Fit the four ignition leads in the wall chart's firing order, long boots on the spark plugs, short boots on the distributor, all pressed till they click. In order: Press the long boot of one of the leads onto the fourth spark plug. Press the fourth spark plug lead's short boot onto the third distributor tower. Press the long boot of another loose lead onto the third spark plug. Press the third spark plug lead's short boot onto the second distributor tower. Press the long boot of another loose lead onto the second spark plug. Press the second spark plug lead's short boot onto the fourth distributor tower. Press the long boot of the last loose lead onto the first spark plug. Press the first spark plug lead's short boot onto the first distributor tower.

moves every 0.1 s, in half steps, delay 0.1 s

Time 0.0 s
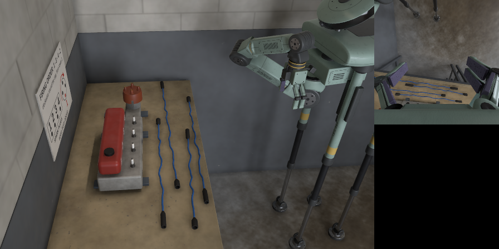C536 R607693562500600500528500404120e566676629

hold
B504501500
B516504500
B530508500
B543512500
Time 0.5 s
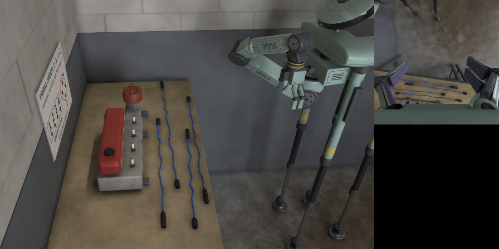C536 R603693560499600500528500404120e564676628

B551515500
B555516500
B553514500
B546512500
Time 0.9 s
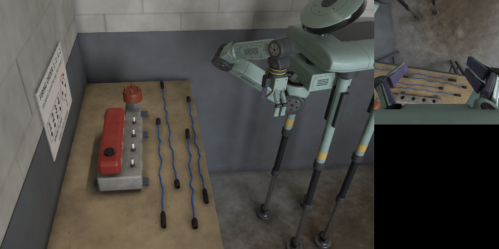C536 R583693547500600500528500404120e545676617

B534509500
B519506500
hold
hold
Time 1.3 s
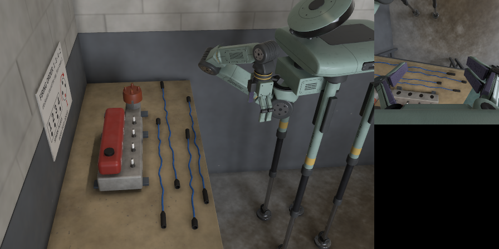C536 R571693540500600500528500404120e531676608

hold
hold
hold
hold
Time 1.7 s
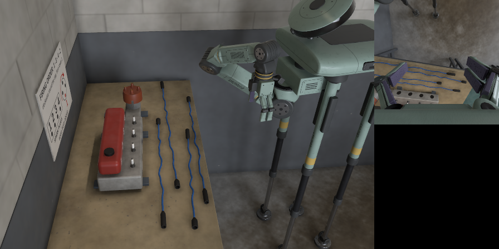C536 R572693541500600500528500404120e532676608

R498498502500502500460
R493496503500504500460
R483504511500512500460
R471516520502522502460
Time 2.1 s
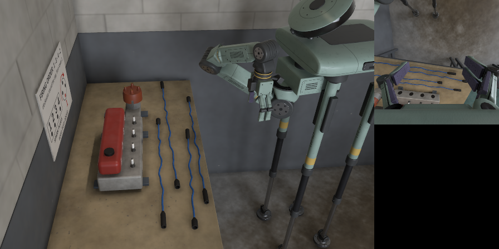C536 R571693541500600500525500403110e532676609

R458530530502530502460e506516557
R450540532500534502460e517510578
R449544534500536502460e528502584
R449544536500538502460e526510576
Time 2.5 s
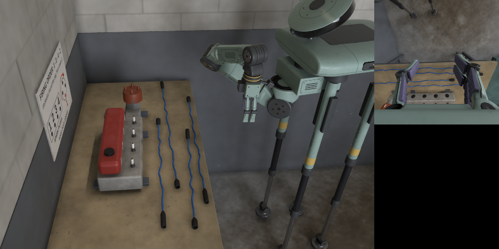C536 R561700547499600501502501400074e533679621

R451540534500536502466e519518560
R449540534502536502500
R454538533502536502500
R456536531500536502500
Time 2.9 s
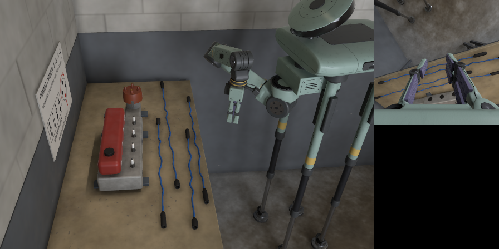C536 R551709555498600502474501403038e538682635

R458534532500536502500e540492552
R458534532502536502500e548478550
R458532532502536502500
R456532531502536502500
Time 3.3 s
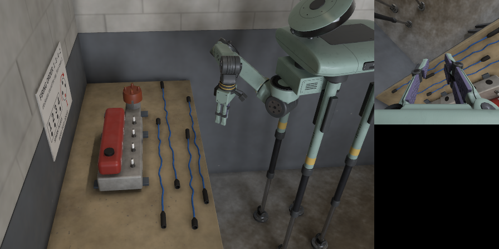C536 R541717562497600503448501414036e545682646

R456532533502538502500
R458530534502536502500
R457532535503536503500
R455532535503536503500
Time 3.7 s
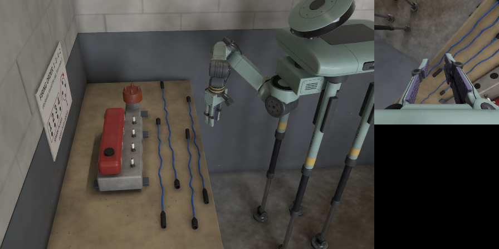C536 R532724569498600505427502432036e550684652

R450534538503536503500
R450534540503536503500
R450536540505536503500
R448538540505536503500
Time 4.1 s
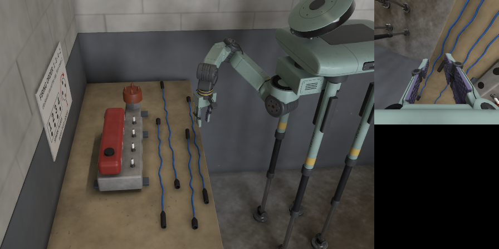C536 R521732578498600508411502455036e553685656

R446540541505536505500
R448540540503536505500
R453538537503534503500
R462534530503530503500
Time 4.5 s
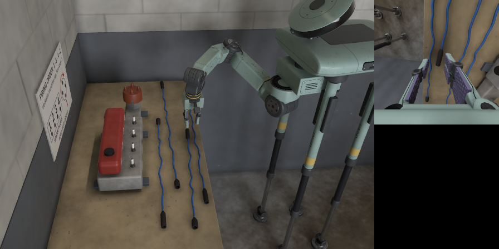C536 R509741587499599512402501481036e554687658

R475526519501522504500
R485518511502512502500
R495508505
hold
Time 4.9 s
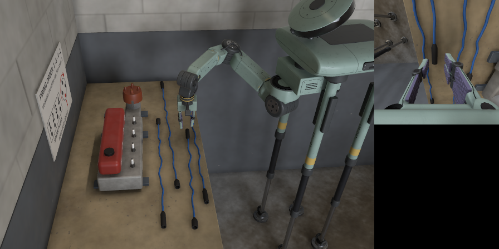C536 R505746591500599514400501495036e554689658

R500500500500500502500
R500500500
R500500500500500500492
R502508500
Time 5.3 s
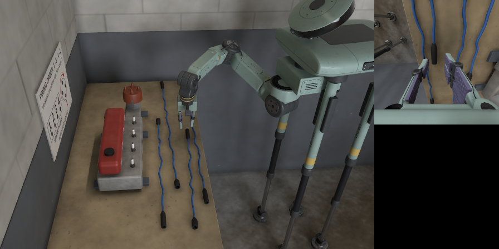C536 R505746591499599514400500495036e554689659

R504518501
R507534504500502500500
R509546504
R505548503500502500500
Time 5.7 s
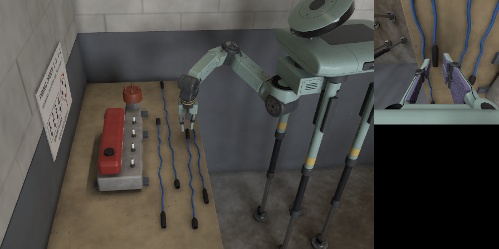C536 R505750591499599514400500496028e554690659

R503544505
R501534504
R501524504
R500514502
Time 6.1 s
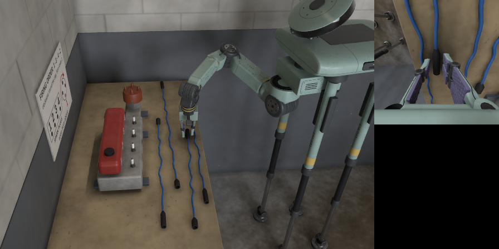C536 R506760592500599514400500497028e553695661

R500508502
hold
hold
R500500500500500500472
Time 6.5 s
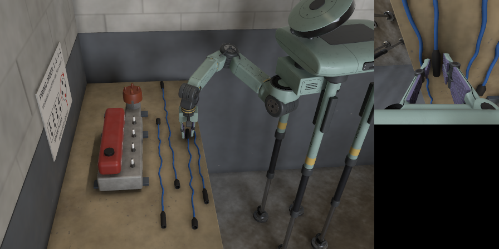C536 R506762592500599514400500497028e553696661

hold
hold
hold
hold
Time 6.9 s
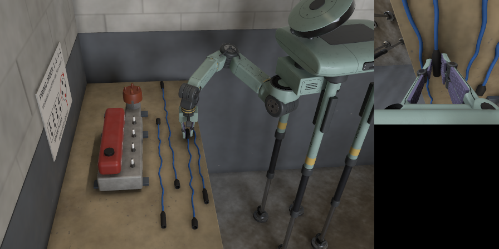C536 R506762593500599514400500497019e553696661

hold
hold
hold
R498494500498502502500
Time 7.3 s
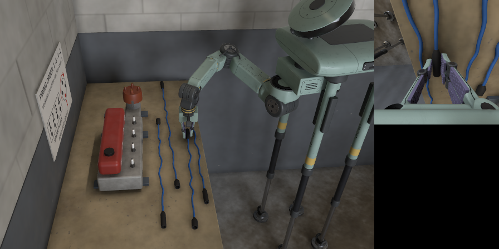C536 R506762592500599514400500497019e553696661

R494486499493504505500
R486478499486508507500
R478472499479512510500
R471472500475514513500
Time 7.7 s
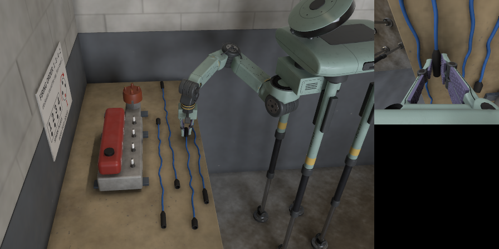C536 R505759592497600509400497500018e556696663

R467472499472514514500
R464472498470516516500
R462474498470516516500
R464474498472514516500
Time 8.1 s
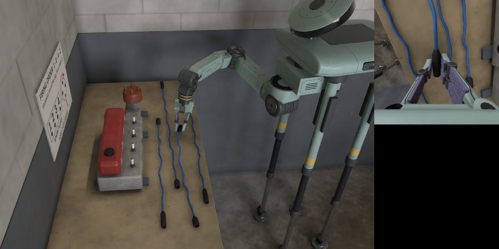C536 R497752592485598486402487515018e562701669

R464474498472514516500
R463476500470516514500
R461476499470516514500
R464476498470516516500
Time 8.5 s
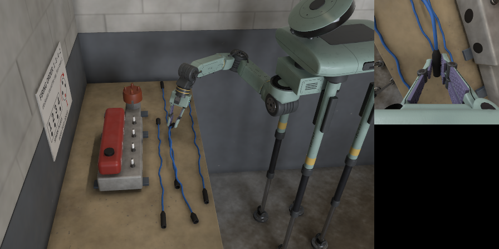C536 R489747592473592470406481527018e567708674

R464476498470516516500
R465476500472516516500
R463476500472516516500
R463474500470516516500
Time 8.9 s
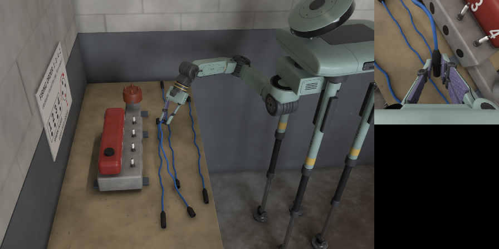C536 R480741591457578454413479545018e572717676

R463474500470514516500
R463474500470516516500
R461476499470516514500
R459474499470516514500
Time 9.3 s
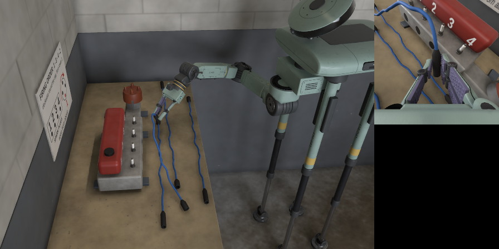C536 R472735591443561444422481559018e575727677

R459472499470514516500
R457470501470516516500
R453470500470516516500
R451470499472516516500
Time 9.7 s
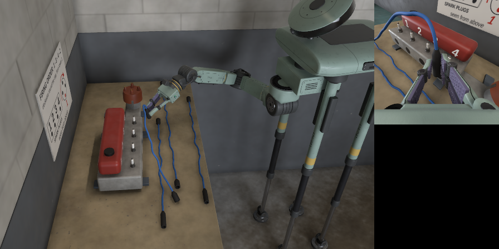C536 R463729591431541440431488571018e574737676

R449472501472516516500
R449476499472516514500
R455484500475514513500
R467492499481510510500
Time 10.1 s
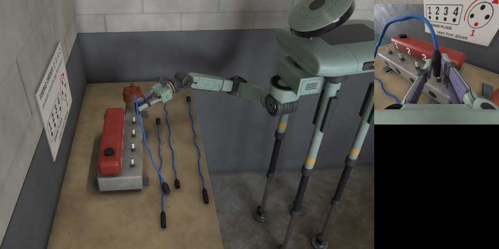C536 R453724591422523441439495579018e571745672

R482498498490506506500
R492500498
R498502500498500500500
hold
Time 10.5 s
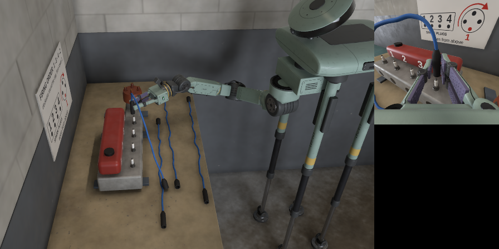C536 R448723591418514444443500582018e569751668

hold
hold
hold
hold
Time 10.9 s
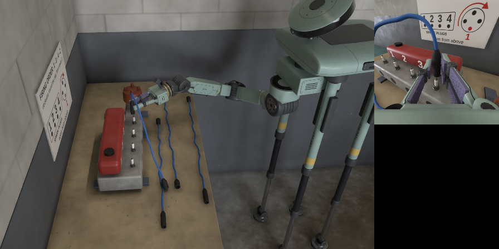C536 R448723591419514444443500582018e569751668

hold
R502502500
R504506501
R504512501498498500500
R504518501
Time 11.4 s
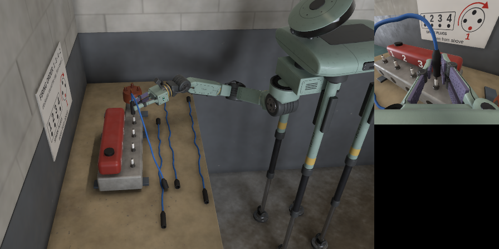C536 R448724591419514444443500582018e569751668

R502522500500498500500
R500524498
R500526500e506506499
R500526500
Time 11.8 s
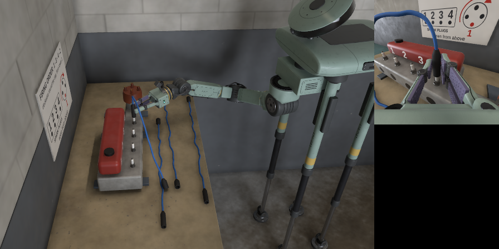C536 R449728591419513442442500581018e571754668

R502526500
R500526500
R500522500
R500524500
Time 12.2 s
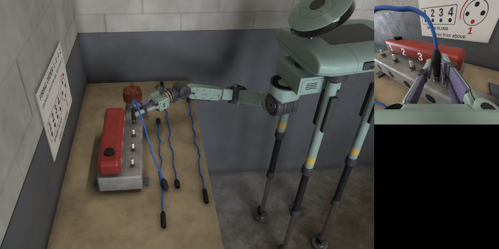C536 R449732591419512442442500581018e572756667

hold
hold
R500504500
R500496500
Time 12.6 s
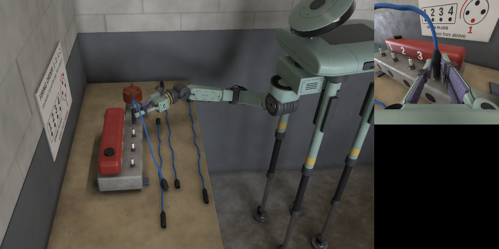C536 R449733591419511442442500581018e573757667

R500494500
R502494500
R502494500
hold
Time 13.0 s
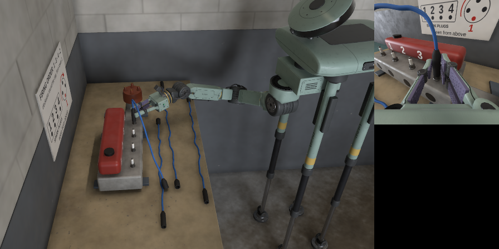C536 R448733591419514442442500581018e572756668

R502494500500500500518
R502498500
R502504500
hold
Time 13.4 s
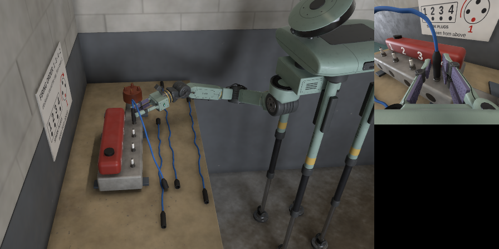C536 R449732591419514442442500581029e572755668

hold
R500502500
hold
hold
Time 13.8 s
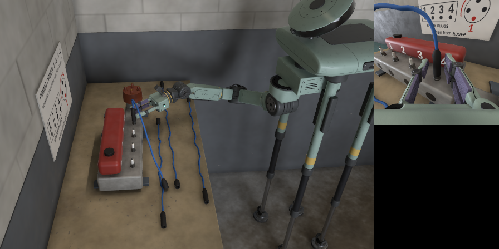C536 R449733591419514442442500581037e572756668

hold
R505498503
R511496507
R520494513
R529492517498502498500
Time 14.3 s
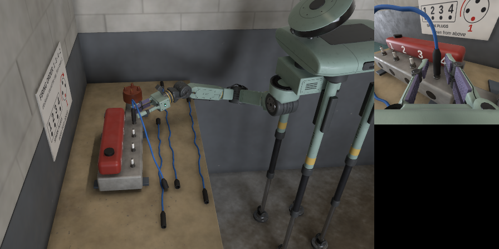C536 R450733592419514442442500581037e573756668

R536494514498508491500
R536496506497512485500
R533500489495516478500
R530506476494520474500
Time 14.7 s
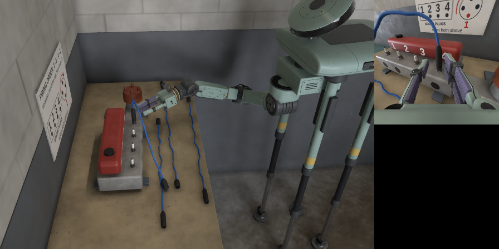C536 R458732594417520448448507585037e578757670

R529508463494522472500
R529510455496522470500
R530510449496522470500
R529512443496522472500e437468480
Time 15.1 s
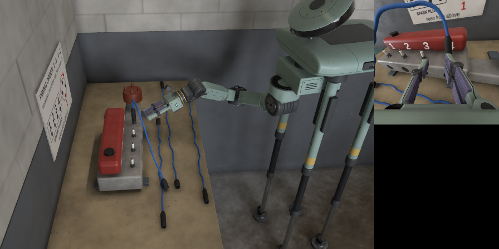C536 R464733586415536460465520592037e572758667

R528510441496522472500e428462474
R528510441498524473500
R528510439497526475500
R529510437497526475500
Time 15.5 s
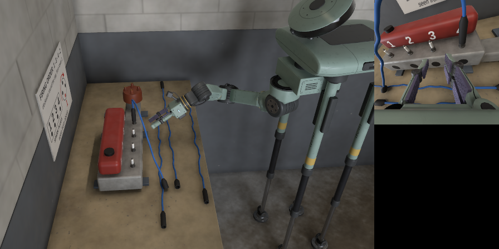C536 R470735575418550472484527595037e557751661

R526508438497526475500
R527508436497528477500e423438433
R524508438499528479500e432416440
R527508436499528479500e438406437
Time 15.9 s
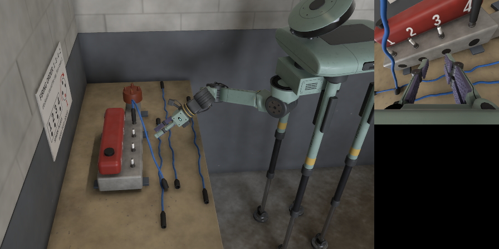C536 R477738559425565489512530595037e540740647

R526508432497530479500e443408424
R526508432497530479500e453416420
R524508430496530481500
R525508426496530481500e469424411
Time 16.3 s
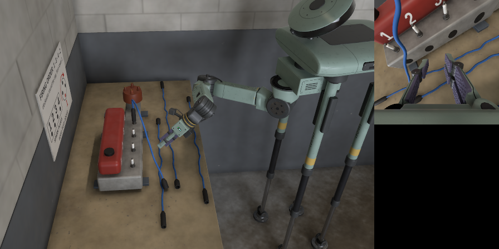C536 R482739545435576504537528588037e528721632

R524510421494528480500e481402412
R523506417494530480500e489408405
R520512410495528478500e495426394
R519514408494528480500e503438396
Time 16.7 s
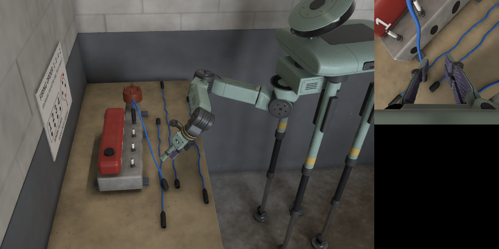C536 R487741527449585514560523576037e522703611

R515516415494526482500e505464403
R510516426493522484500e507478415
R503516449494514488500e506490448
R500512473497506493500
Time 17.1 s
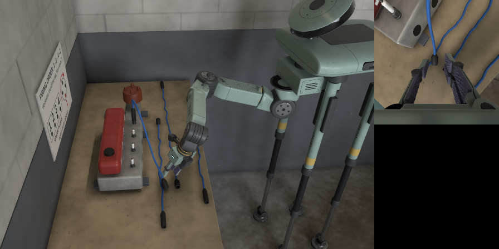C536 R490745509464591519576517563037e523694589

R498506489498502498500
R498502498
hold
hold
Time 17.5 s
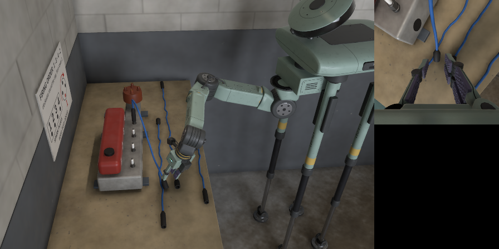C536 R490746507466592520578516561037e524694584

R498508502500500500494
R495516505
R490526508503502503500
R486536509505502505500
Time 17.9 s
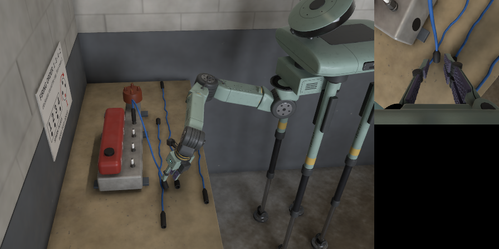C536 R489749508466592520578516561031e523695585

R486540507505502505500
R486538507503502503500
R488528506502502502500
R493518505
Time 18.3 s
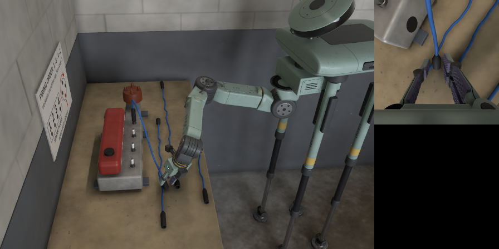C536 R486756509464590523578516560031e523698584

R497510503
R498506502
hold
hold
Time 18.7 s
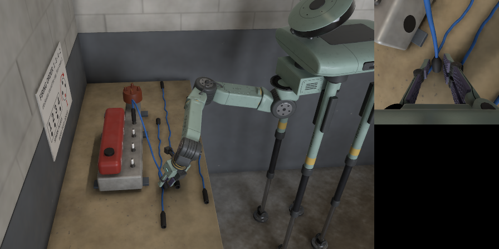C536 R485759510463590524579517560031e522699585

R500500500500500500469
hold
hold
hold
hold
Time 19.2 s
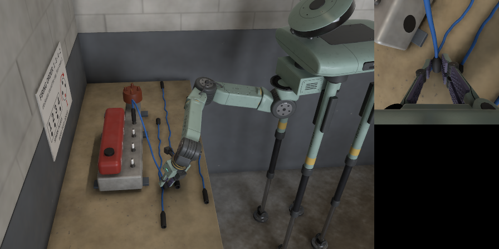C536 R485759510463590524579517560022e522699585

hold
hold
hold
hold
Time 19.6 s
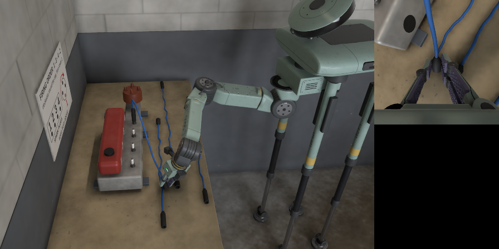C536 R485759510463590524579517560021e522699585

hold
R499492506502500500500
R496484516504498501500
R492470537505496503500
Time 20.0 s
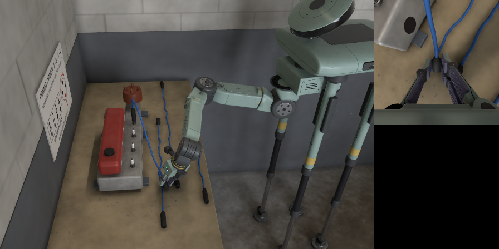C536 R485758511463590524578516560021e522699585

R485460558509496504500
R481456576514492503500
R480456588518488502500
R481458594520486502500
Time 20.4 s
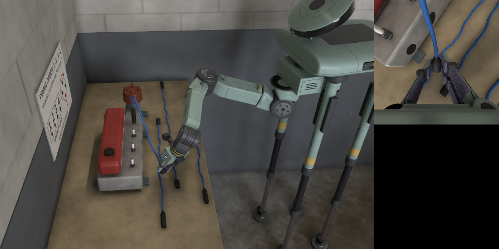C536 R481749525459586529574513566021e523693594

R479458592520486502500
R479456594520484500500
R479458592520482500500
R477458591520482502500
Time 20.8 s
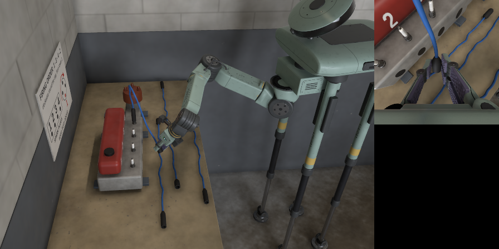C536 R477740545453581536565504576021e527685609

R477456591520482504500
R475456593521482505500e529488570
R475456593520484504500e525506571
R472458590517486506500e532498567
